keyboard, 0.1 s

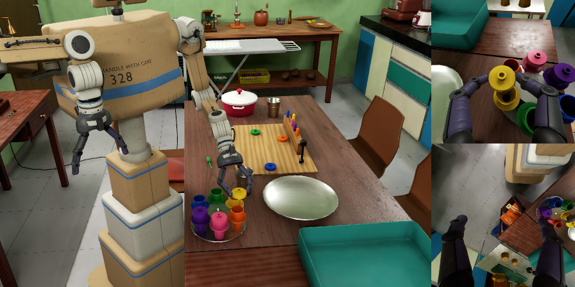R -323 521 882, 0 100 0, 74 0 68, 126, tips 0 -74 146, 0 74 147. L 61 759 1056, 22 61 -76, -96 1 -28, 44, tips 0 29 146, 0 -32 146. Base. Camera 882, -1 48 88, 100 2 0

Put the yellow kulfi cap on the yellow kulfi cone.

L> x15
